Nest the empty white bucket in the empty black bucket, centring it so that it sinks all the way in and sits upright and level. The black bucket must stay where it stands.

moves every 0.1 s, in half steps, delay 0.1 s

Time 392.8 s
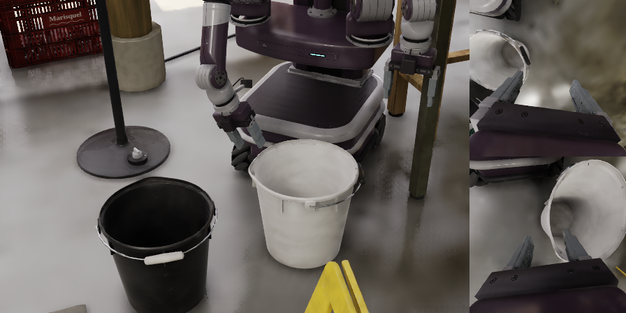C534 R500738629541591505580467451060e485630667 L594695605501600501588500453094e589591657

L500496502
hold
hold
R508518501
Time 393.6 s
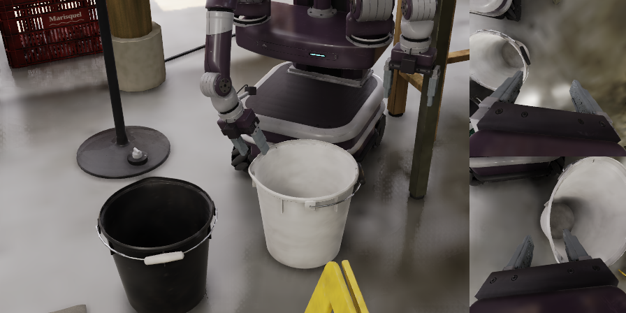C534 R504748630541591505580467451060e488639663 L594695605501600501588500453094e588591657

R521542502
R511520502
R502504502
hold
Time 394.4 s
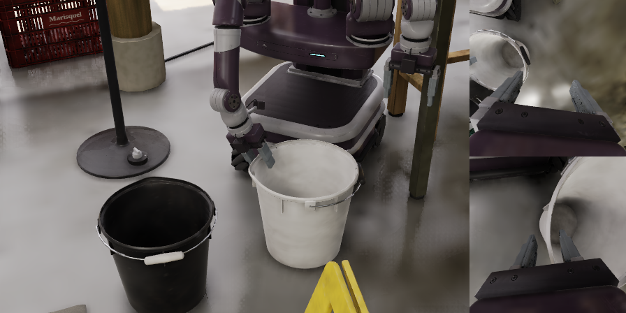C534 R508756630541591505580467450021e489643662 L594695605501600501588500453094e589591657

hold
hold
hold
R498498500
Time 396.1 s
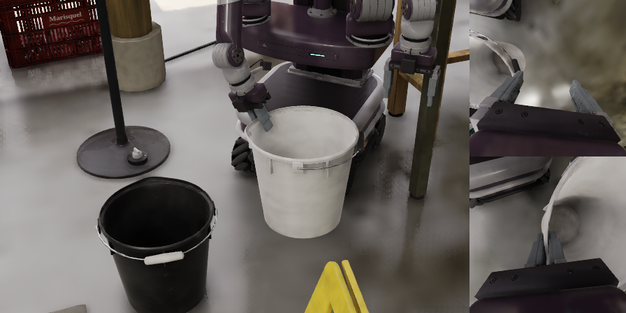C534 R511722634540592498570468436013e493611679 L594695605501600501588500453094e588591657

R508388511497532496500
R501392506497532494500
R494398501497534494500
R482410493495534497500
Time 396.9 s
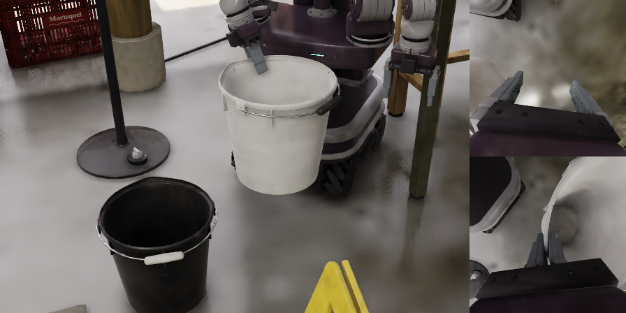C534 R507685635534592480531470410013e496592702 L594695605501600501588500453094e588591657

R457462465494534499500
R453474464494534499500
R450480458492534499500
R447488455494534499500
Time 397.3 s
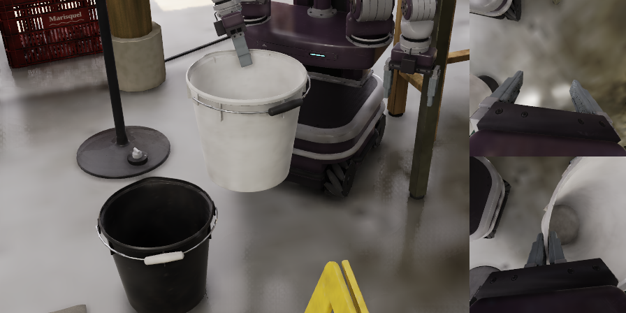C534 R497678627527592472505469405013e494591703 L594695605501600501588500453094e588591657

R444492451494534499500
R439496446494534499500
R433496443494534501500
R425498436494534501500
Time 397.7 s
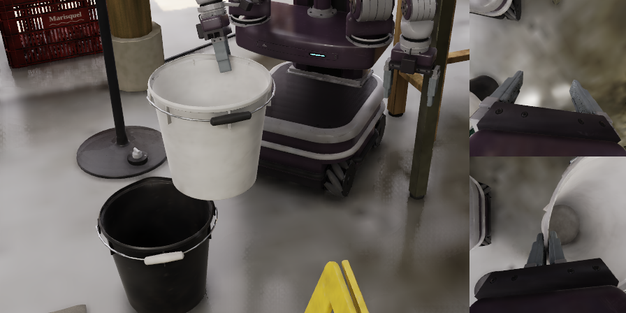C534 R484677617518592465479469407013e491594697 L594695605501600501588500453094e589591657

R419496433492532501500
R419496435492528501500
R425496442492522503500
R442496458492514503500
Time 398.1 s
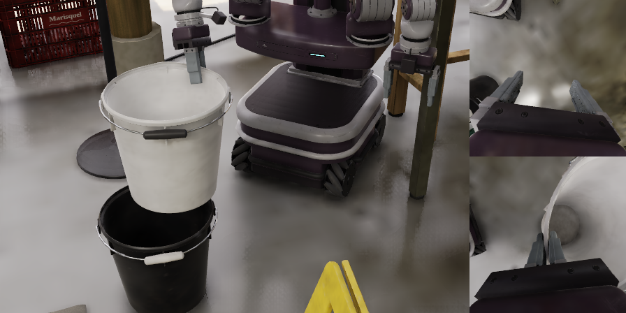C534 R468678603509592463456470415013e484601686 L594695605501600501588500453094e588591657

R460496473492508503500
R479494485
hold
hold
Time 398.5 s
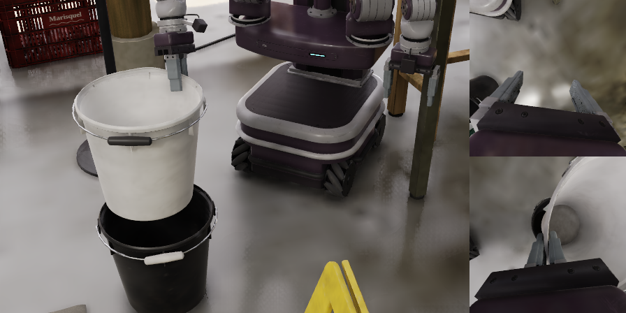C534 R458678596505592461450468420013e480607681 L594695605501600501588500453094e588591657

hold
R501516496496500501500
R505540493498500498500
R507568495500500498500
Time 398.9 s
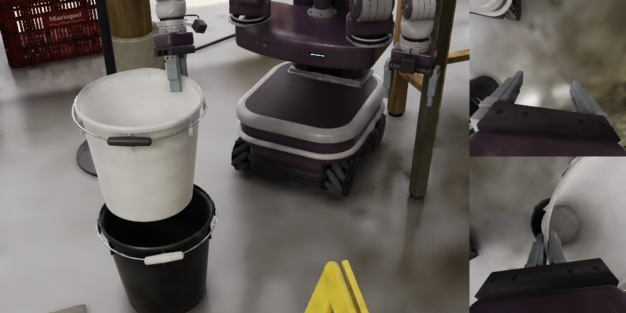C534 R459681596506592460450468419013e479609680 L594695605501600501588500453094e589591657

R505584495500500498500
R502594498
R498596500
R498598502
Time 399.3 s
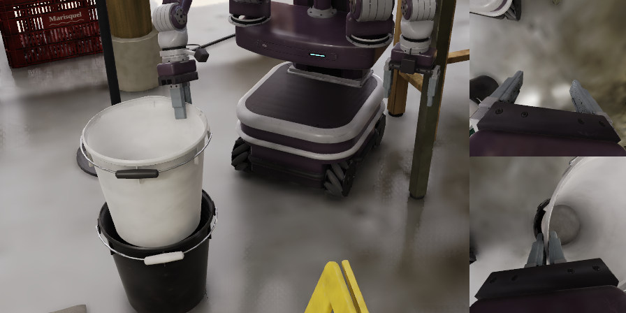C534 R460701594509592462449471419013e477618674 L594695605501600501588500453094e589591657

R500598502
R498592502
R498584502
R498572500
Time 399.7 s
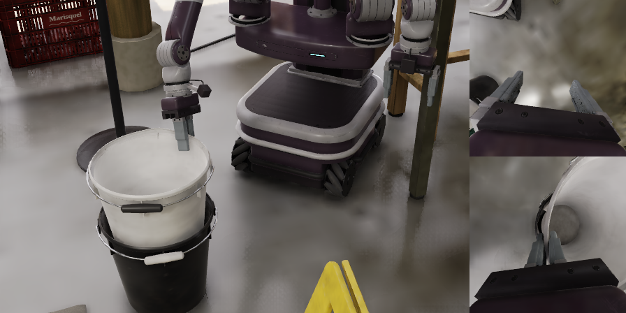C534 R460723595509592462449471419013e475629668 L594695605501600501588500453094e588591657

R498558500
R498546500
R498536500
R500528500
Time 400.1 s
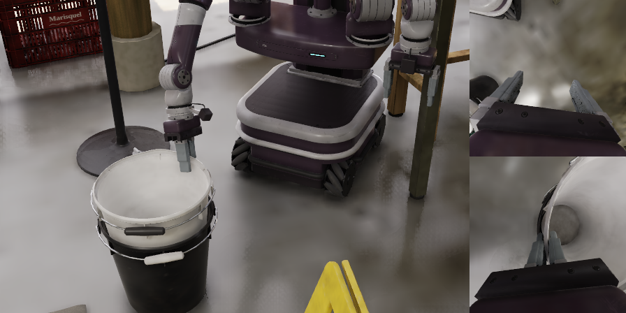C534 R460736595509592462449471419013e474638665 L594695605501600501588500453094e589591657

R500518498
R500508498
hold
hold
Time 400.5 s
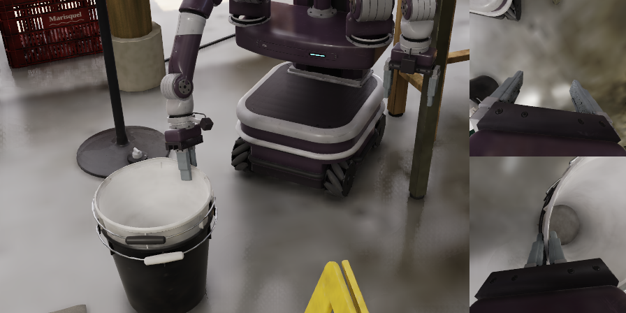C534 R460741595508592462449471419013e474640665 L594695605501600501588500453094e589591657

hold
R500498498496500501540
R500498498496500501540
R500498500496500501531
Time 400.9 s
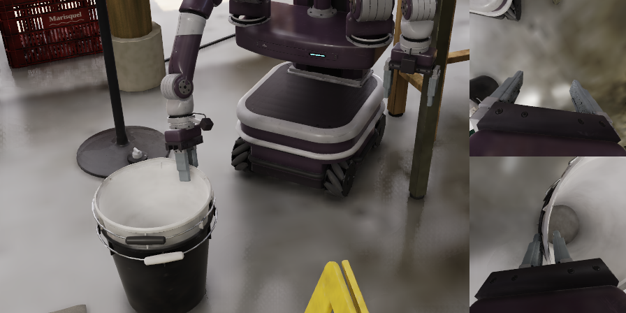C534 R460740595508592461449470419052e473640665 L594695605501600501588500453094e589591657

hold
R499486508500500500495
R497462517
R494436525
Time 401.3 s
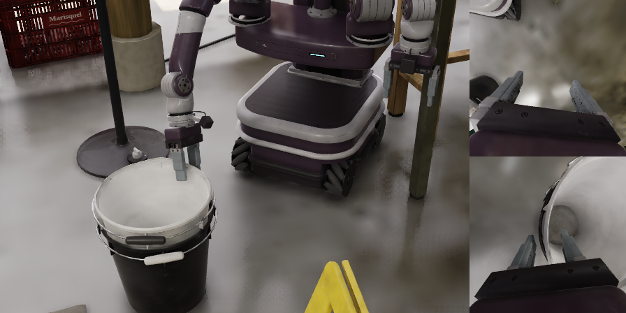C534 R459738596508592461449470419050e474639665 L594695605501600501588500453094e589591657

R496416533
R496404533
R496402525
R497414515
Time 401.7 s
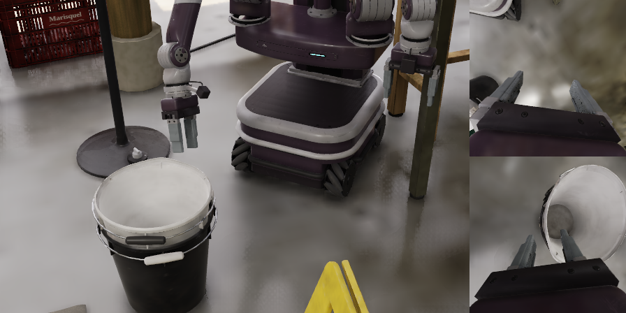C534 R458717602508591460449469420050e475620674 L594695605501600501588500453094e589591657

R497432509
R499456506
R501480504
hold
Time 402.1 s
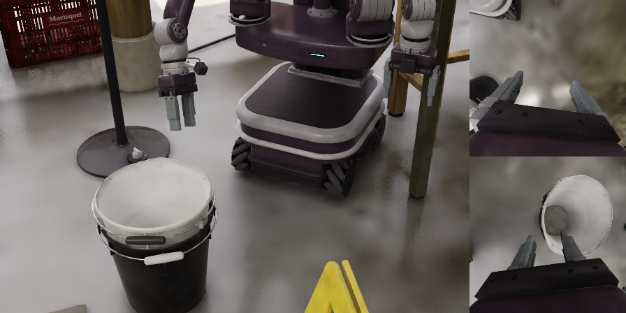C534 R458707604508592461449470420050e476614678 L594695605501600501588500453094e588591657

hold
hold
hold
hold
